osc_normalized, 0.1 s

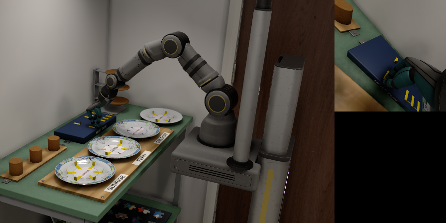R 586 -28 34, -14 0 -99, 99 0 -14, 0, tips 13 32 105, 14 44 105, 5 37 62. Base. Camera -234 1490 731, 30 -89 -34, -94 -34 8

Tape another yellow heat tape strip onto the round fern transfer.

[0.000, 0.001, 0.027, 0.000, 0.000, 0.000, 1.00, 0.000, 0.000, 0.000, 0.004, -0.011, -0.004, 0.000, 0.000, 0.000, 0.000, 0.000, 0.000]
